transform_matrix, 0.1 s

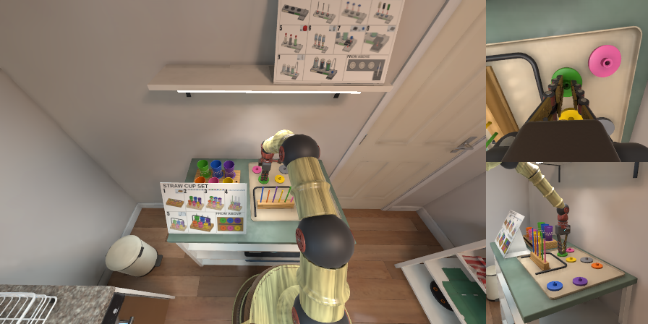R 712 53 34, -1 -1 -100, 100 -4 -1, 17. Base. Camera 60 193 916, 67 0 -75, 1 -100 0
matrix: 0.043 0.999 -0.006 0.712 0.999 -0.043 -0.007 0.053 -0.007 -0.005 -1.000 0.034; gripper: 0.017
base: 0.000 0.000 0.000

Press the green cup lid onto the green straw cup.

matrix: 0.043 0.999 -0.004 0.712 0.999 -0.043 -0.006 0.053 -0.006 -0.004 -1.000 0.034; gripper: 0.000
